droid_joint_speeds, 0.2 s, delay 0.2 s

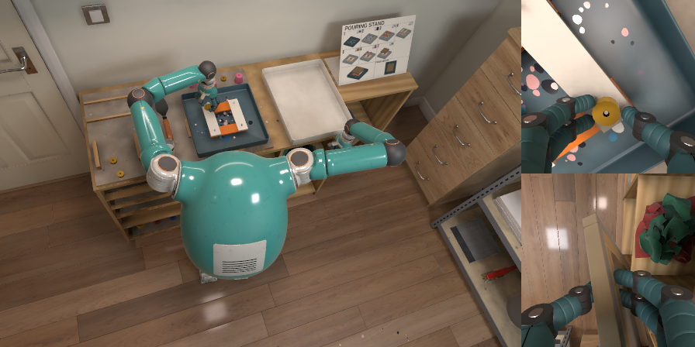R joints 106 118 -123 114 93 -51 -3, 302 -528 -14, 1 0 -100, 96 27 1, 9, tips 0 -13 144, 12 13 145, -12 12 145. L joints 102 42 -72 85 -92 89 125, 539 68 72, 0 0 -100, 49 87 0, 27, tips 0 23 146, 12 -22 147, -12 -22 147. Torso joints 422. Base. Camera -519 127 1476, 44 -17 -88, -12 -98 13

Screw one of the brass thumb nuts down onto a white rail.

[0.00, 0.00, 0.00, 0.00, 0.00, 0.00, 0.00, 1.00, 0.000, 0.000, 0.000, 0.000, 0.000, 0.000, 0.000, 0.000, 0.000, -0.02, -0.01, 0.00, 0.00, -0.02, 0.00, 0.67, 0.78, 0.000, 0.000, 0.000, 0.000, 0.000, 0.000, 0.000, 0.000, 0.000, 0.000, 0.000, 0.000, 0.00]
